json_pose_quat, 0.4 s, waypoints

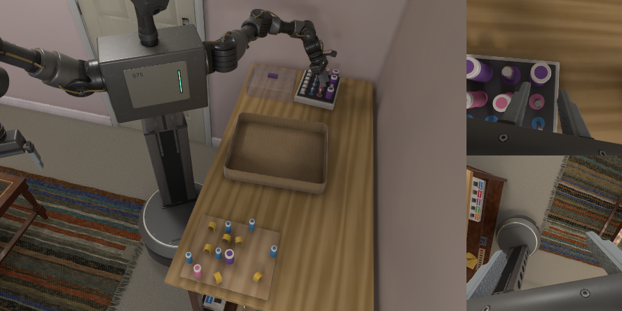R 430 -424 472, 0 0 -100, 0 -100 0, 110. L -77 845 136, 36 36 -86, 70 -71 0, 38. Base. Camera 1154 -26 1194, -63 19 -75, 29 96 1
{"right": {"position": [0.430, -0.424, 0.472], "rotation": [0.002, 1.000, 0.001, 0.000], "gripper": 0.110}, "left": {"position": [-0.077, 0.845, 0.136], "rotation": [0.100, -0.893, -0.367, -0.240], "gripper": 0.038}, "base": [0.000, 0.000, 0.000]}

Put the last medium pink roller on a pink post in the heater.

{"right": {"position": [0.431, -0.423, 0.472]}, "left": {"position": [0.069, 0.776, 0.136], "rotation": [0.079, -0.918, -0.299, -0.247]}}
